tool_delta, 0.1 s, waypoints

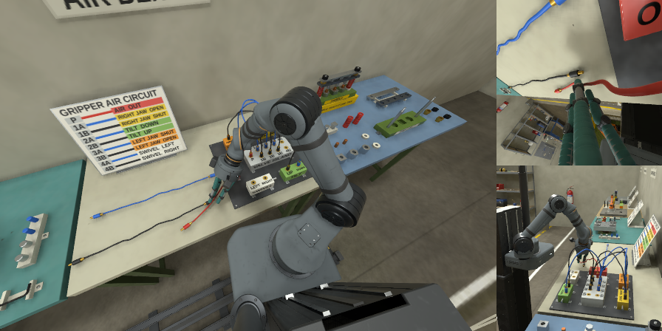R -144 657 288, -42 83 -37, 61 56 56, 25. Base. Head -13 55. Camera 713, 0 82 57, 100 0 0

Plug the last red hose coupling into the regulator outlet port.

R497453532518502502500 B500500500 E501500
